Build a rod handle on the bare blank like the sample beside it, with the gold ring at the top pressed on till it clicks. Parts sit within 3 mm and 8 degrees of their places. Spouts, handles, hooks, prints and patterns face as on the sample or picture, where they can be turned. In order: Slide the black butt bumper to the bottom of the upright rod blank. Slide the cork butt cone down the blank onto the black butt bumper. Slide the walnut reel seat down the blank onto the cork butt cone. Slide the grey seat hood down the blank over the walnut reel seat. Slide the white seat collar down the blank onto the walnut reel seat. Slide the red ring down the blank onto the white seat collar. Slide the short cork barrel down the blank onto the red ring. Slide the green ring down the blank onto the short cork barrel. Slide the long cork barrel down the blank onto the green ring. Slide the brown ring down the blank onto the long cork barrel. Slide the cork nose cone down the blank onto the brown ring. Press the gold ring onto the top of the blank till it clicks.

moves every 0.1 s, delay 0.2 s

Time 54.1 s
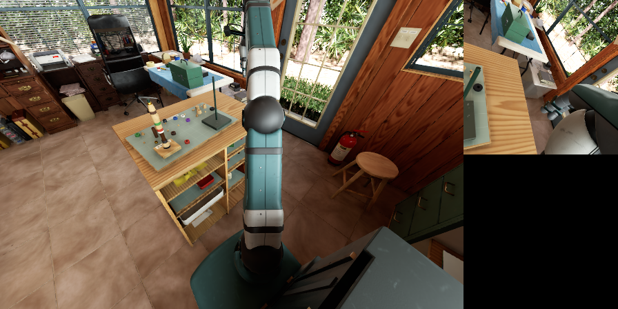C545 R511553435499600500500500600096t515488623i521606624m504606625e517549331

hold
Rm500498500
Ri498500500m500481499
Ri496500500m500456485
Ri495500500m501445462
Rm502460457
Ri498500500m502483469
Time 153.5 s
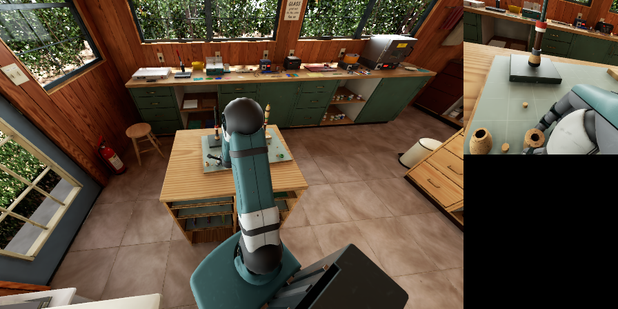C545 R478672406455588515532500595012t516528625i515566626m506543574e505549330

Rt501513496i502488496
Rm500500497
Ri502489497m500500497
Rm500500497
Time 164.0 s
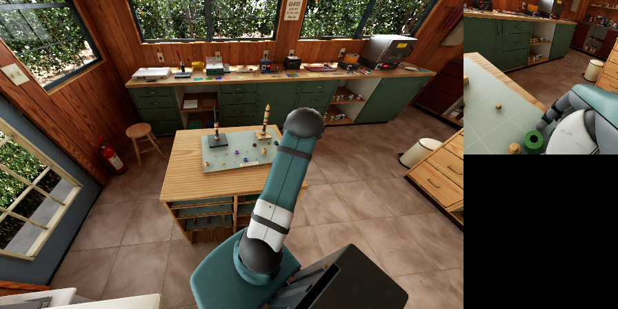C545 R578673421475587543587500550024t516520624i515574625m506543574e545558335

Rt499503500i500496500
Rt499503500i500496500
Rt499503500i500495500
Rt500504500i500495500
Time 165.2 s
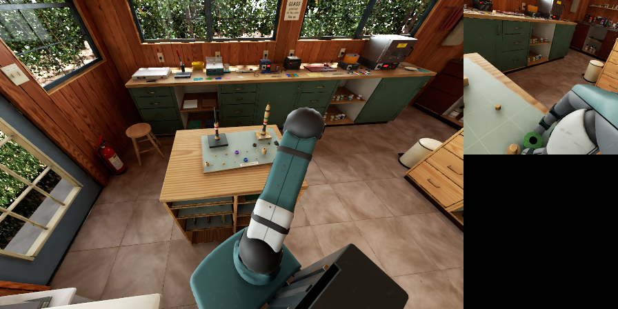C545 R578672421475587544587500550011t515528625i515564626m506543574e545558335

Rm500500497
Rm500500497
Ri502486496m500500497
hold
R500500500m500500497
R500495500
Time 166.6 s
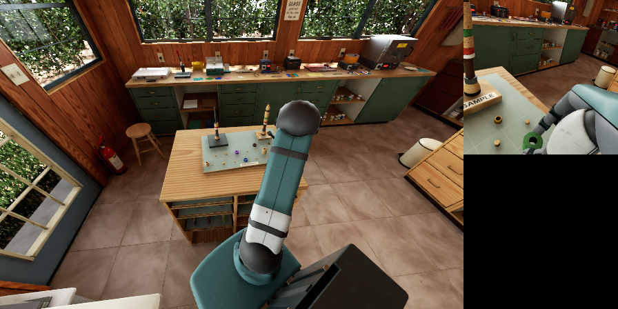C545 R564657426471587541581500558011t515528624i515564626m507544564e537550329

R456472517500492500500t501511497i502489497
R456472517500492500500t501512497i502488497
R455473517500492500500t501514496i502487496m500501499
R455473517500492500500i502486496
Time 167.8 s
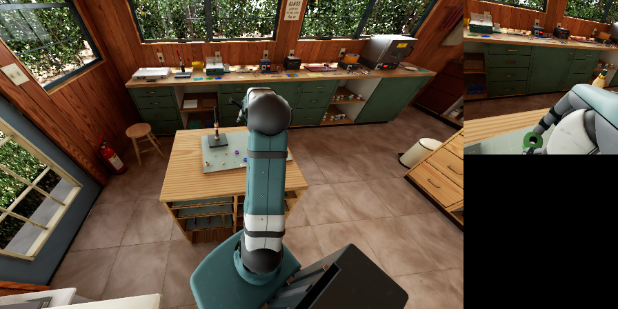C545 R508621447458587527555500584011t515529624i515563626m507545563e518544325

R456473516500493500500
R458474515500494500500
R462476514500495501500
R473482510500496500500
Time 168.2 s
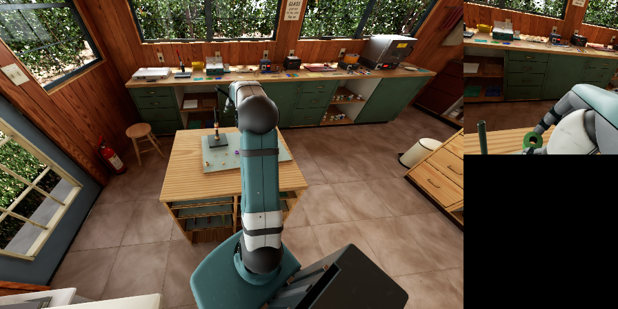C545 R489609454456587522545500589011t515529624i515563626m507545563e512547328

R483488506501497500500
R491494502t501511497i502488496
Rt501507499i501492498
Rt501506499i501493498m500499501
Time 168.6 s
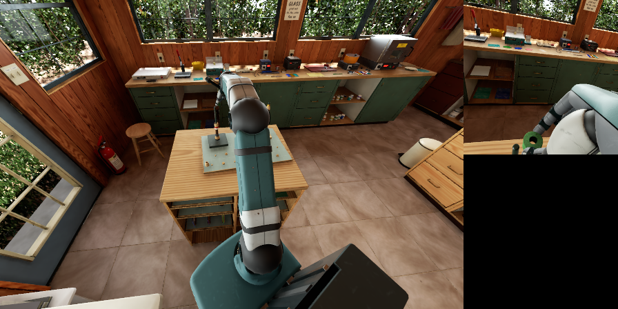C545 R479602458455587520541500591011t515529624i515563626m507545563e509550332

hold
R499500501t500507498m500499502
R494502503
R489504505500499500500
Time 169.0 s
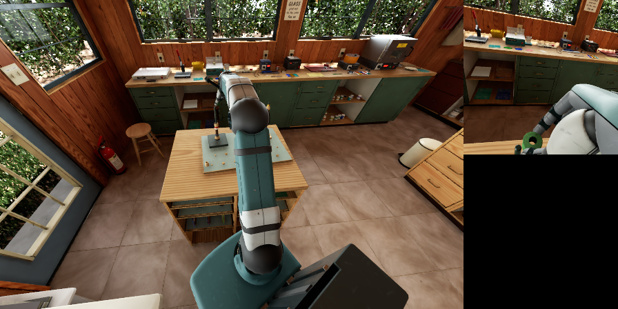C545 R479602458454587520541500591011t516528624i516563626m507544564e508550332

R490505505500499500500
R493505503500499500500
R497507501
R499508500
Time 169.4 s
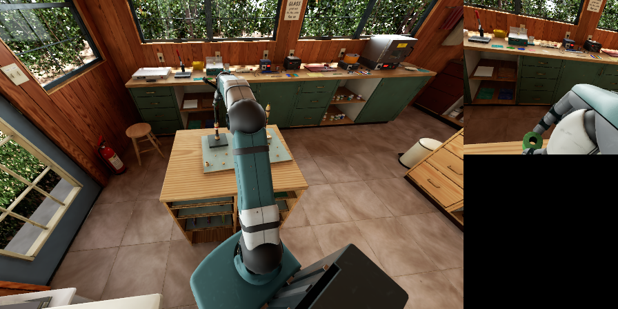C545 R475604459454587520539500592011t515528624i516563626m507544565e507552334

R500509500
R500509500
hold
Rt501508498
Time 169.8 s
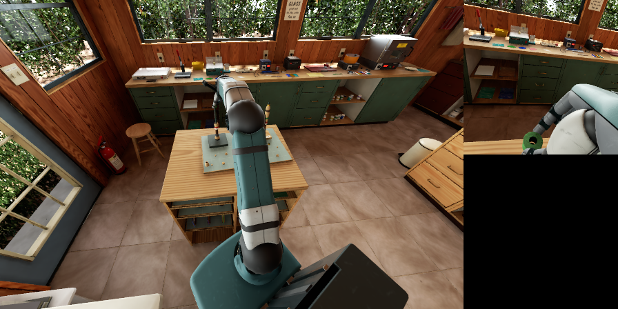C545 R474607460454587520539500592011t515528624i516563626m507544565e507553335

R500502500t501509498i501492498
Rt501511498i501491498m500501499
R500502500t501513497i501488497
R500508500t501515496i502485496m500501499
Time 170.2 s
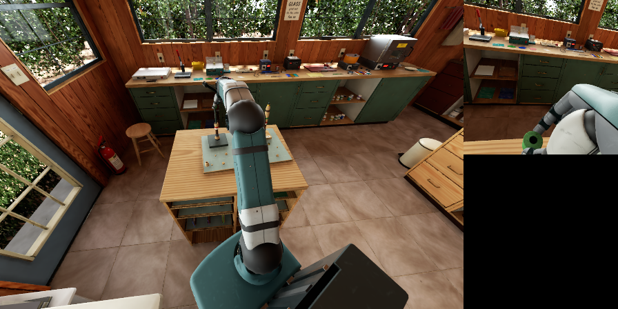C545 R474608460454586520539500592011t516528624i516563626m507544565e507553335

R500516501t501516496i502484495m500500499
R500527501
R500535500
R500539500
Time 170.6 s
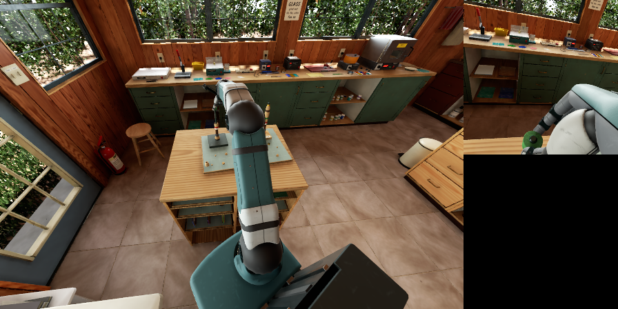C545 R474612460454586520539500592010t516529624i515563626m507545563e507553336

R500540501
R500538501
R501534500
R501525500
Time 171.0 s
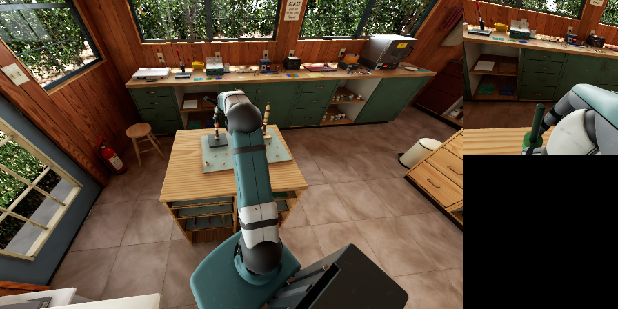C545 R474627460454586520539500592010t516529624i515563626m507545563e506556339

R500517500
R500510500
hold
Rt500515495
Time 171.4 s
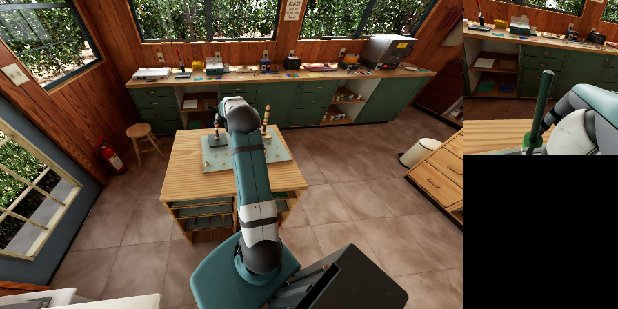C545 R474635460454586520539500592010t516529624i515563626m507545563e506559341

hold
Rt499512497i502488497
R500502500t500504499i501496499
R500501500t500499500i500501500
Rt500497500i499503500
Rt500495500i500505500
Rt499491500i500510499m500498503
Rt499494500i500507499m500499507
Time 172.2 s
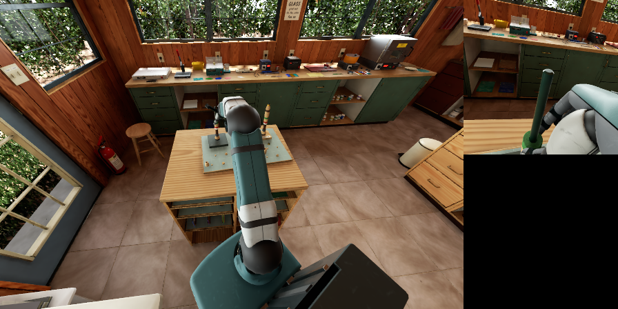C545 R474635459454587520539500592013t517527624i515565626m507545563e506559341

Rt499498500m499499509
hold
R501499500m500500504
R507499498500501500500
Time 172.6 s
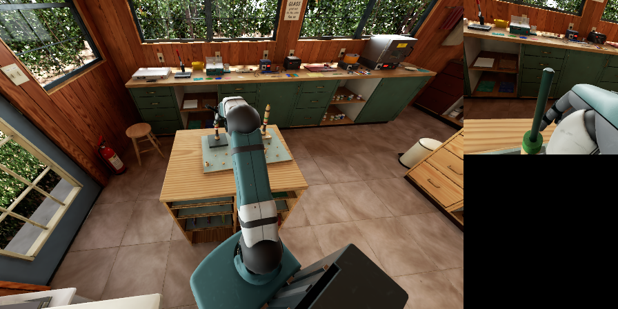C545 R474636459454587519539500592024t516520624i515573625m507543570e506559341

R514499494500502500500t499497500i500502500
R526500487500504500500m500500501
R538501482500505500500t500498500
R545503479500507500500
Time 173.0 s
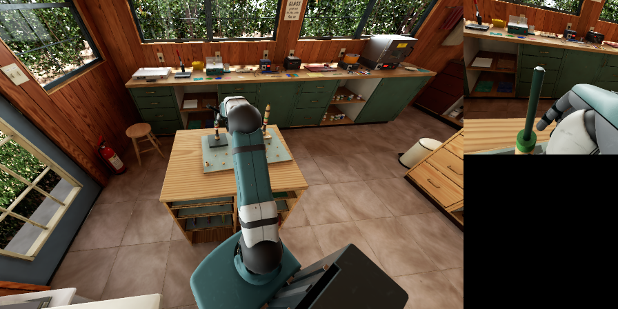C545 R477635458454587520540500592024t515520624i515574625m507543573e507557340

R547507477500507500500
R547509477499507500500
R547510477499508500500
R548511477500508500500
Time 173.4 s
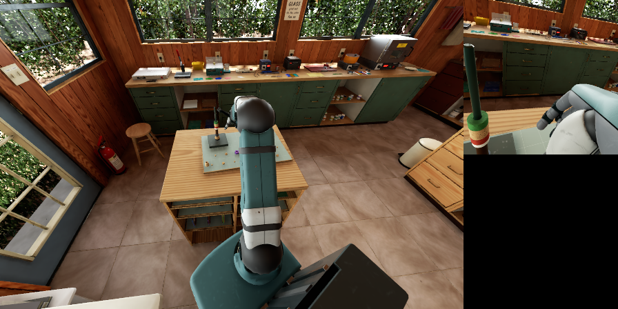C545 R495637450456586525549500587026t515518624i515576625m507543574e513550333

R548513476500508499500
R548513476499508499500
R547513477499509500500
R547515477500509500500
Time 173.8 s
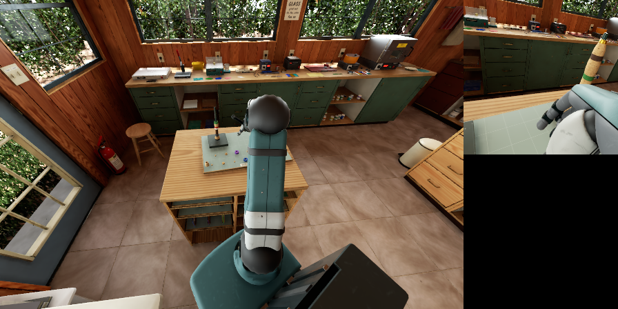C545 R516642440459586530559500581026t515518624i515576625m507543574e519546328

R547515477500509500500
R547515477499509500500
R547516478499509500500
R544518480500509500500
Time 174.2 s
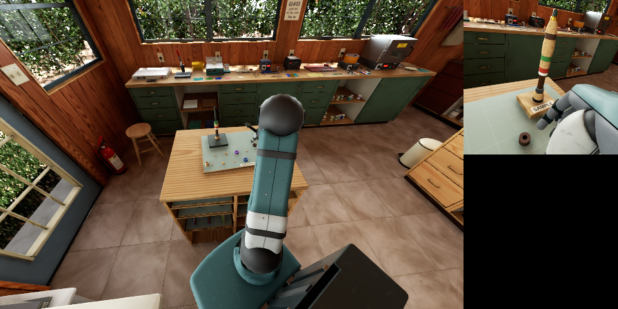C545 R536648430464586535569500572026t515518624i515576625m507543574e526545325

R539519483500508500500
R527517490500505499500
R514513496500502499500
R505507499
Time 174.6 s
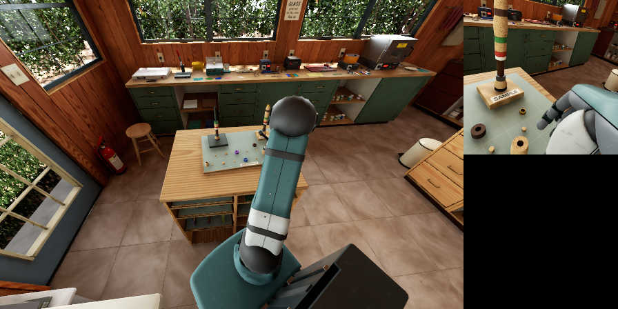C545 R554655421468586539578500562026t515518624i515576625m507543574e532546325

hold
hold
R501500500
hold
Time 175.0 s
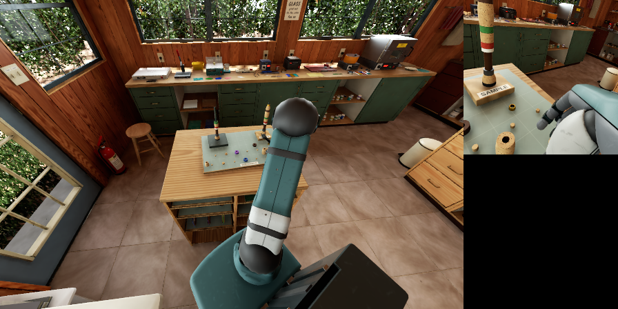C545 R557659421470587540579500561026t515518624i515576625m507543574e534547327

hold
R497503503
R494506508500499500500
R489510515500497500500
R485513518500496500500
R486517515500497500500
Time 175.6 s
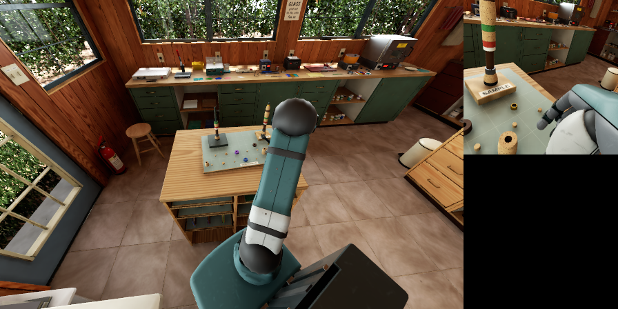C545 R556660422469587540579500561026t515518624i515576625m507543574e534549328

R491518510500498500500
R496515505
R499510502
R500505500
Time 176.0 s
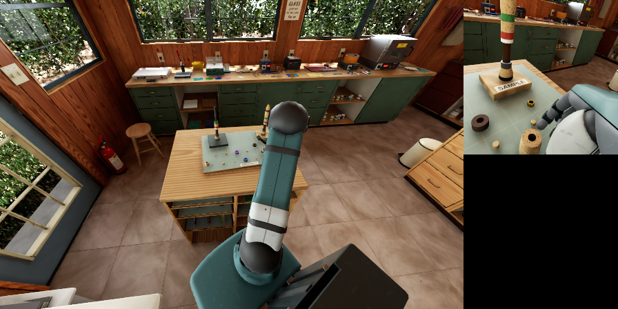C545 R551667428468587538576500565026t515518624i515576625m507543574e533554335

hold
hold
Rt500505500i500496500
hold
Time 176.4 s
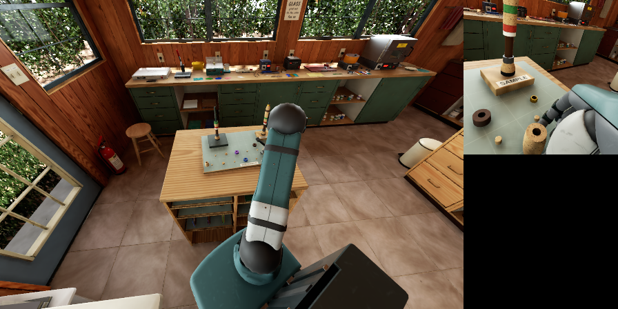C545 R551670429468587538576500565026t515518624i515576625m507543574e534556337

Rt500505500i500496500
Rt500504500i500496500
Rt500504500i500496500
Rt500504500i500496500
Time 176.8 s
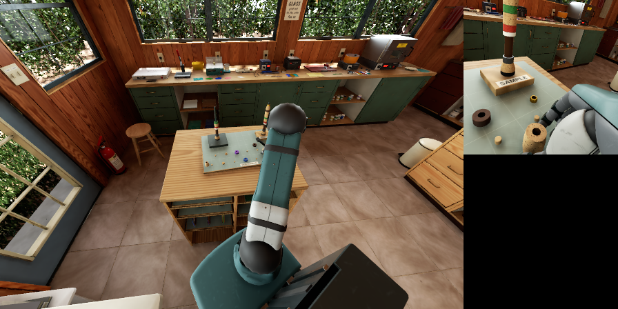C545 R551670429468587538576500565019t515523624i515572625m507543574e534556337

Rt500504500i500496500
Rt500504500i500496500
Rt500501500i501499500
Rt500506498i501494498m500500498
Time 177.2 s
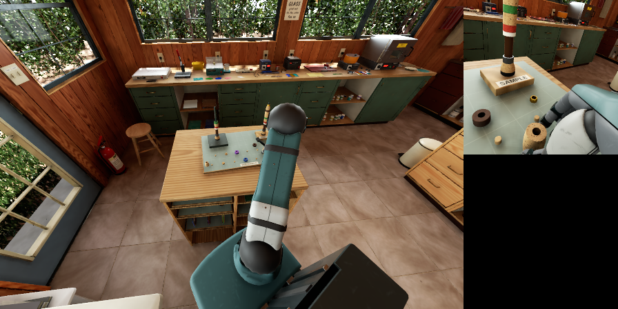C545 R551670429468587538576500565014t516527625i515568625m507543574e534556337

Rt500511497i501489497m500500497
Rt500512497i501488497m500500497
Rt501512497m500500497
Rt501513497m500500497
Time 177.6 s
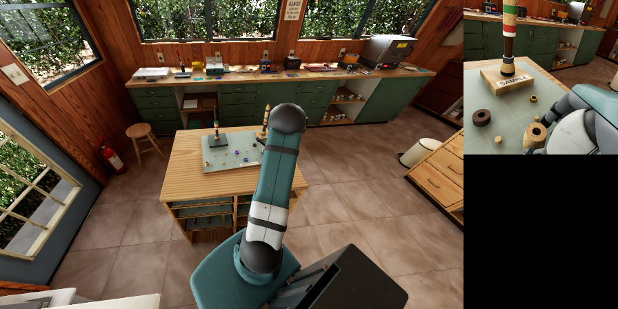C545 R551670429468587538576500565012t515528624i515566625m507543572e534556337

Rm500500497
Ri502488497m500500497
hold
R499499500m500500497
R499493500
R498486501
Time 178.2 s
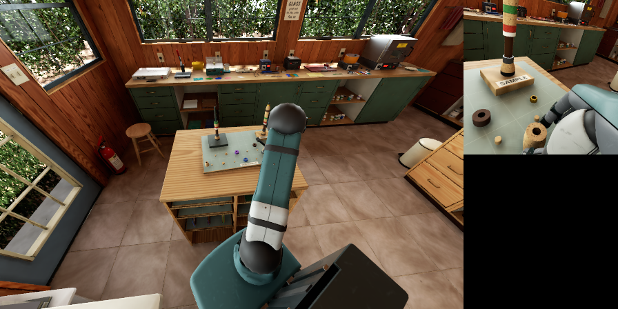C545 R551670429468587538576500565011t515529624i515567625m507543567e534556337

R491478503500498500500m500501498
R482472507500496500500
R473467511500495500500
R467465514500493500500
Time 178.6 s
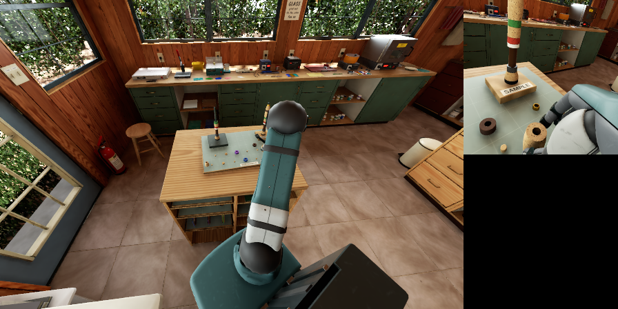C545 R548663430467587537575500567012t515529624i515567625m507544564e532553334

R464464514500493500500
R462465515500493500500
R461466515500493500500
R461466516500493500500
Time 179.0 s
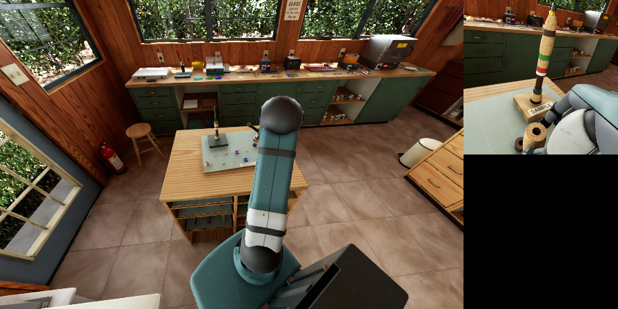C545 R534647435464587534568500573012t515529624i515567625m507544563e526547328

R461467516500493500500
R461467515500493500500
R461467515500493500500
R461467515500493500500
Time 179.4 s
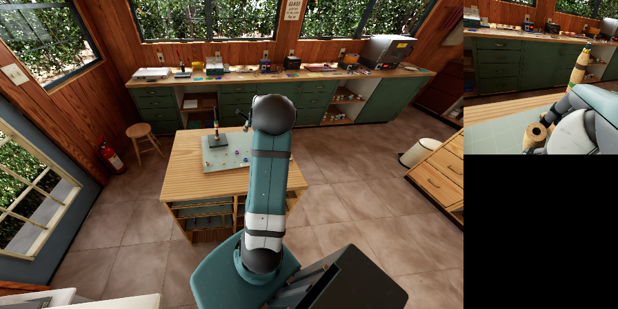C545 R518633442460587530560500580012t515529624i515567625m507544563e521545325

R461467515500494501500
R460467516500494501500
R460467515500494500500
R461468515501494500500t502512497m500501499
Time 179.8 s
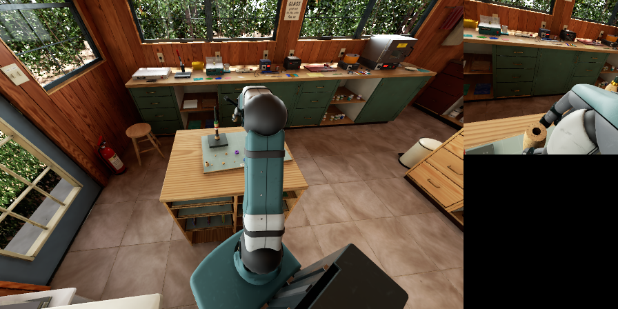C545 R501618448457587525551500586012t515529624i515567625m507544563e516545325

R463469514501494500500
R467472513500495500500
R475479509500497501500
R485487506500498501500
